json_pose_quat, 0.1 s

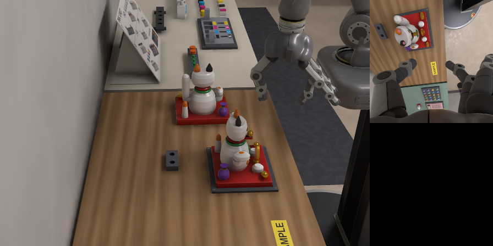R 357 297 289, 0 0 -100, -98 21 0, 72, tips 0 -49 175, 30 123 159, 0 46 178, -30 124 157. Base. Camera 647 1365 904, -3 -84 -54, -100 4 0
{"arm": {"position": [0.357, 0.297, 0.289], "rotation": [0.002, -0.627, 0.779, 0.001], "gripper": 0.072, "thumb": [0.000, -0.049, 0.175], "index": [0.030, 0.123, 0.159], "middle": [0.000, 0.046, 0.178], "ring": [-0.030, 0.124, 0.157]}, "base": [0.000, 0.000, 0.000]}

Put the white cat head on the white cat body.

{"done": true}
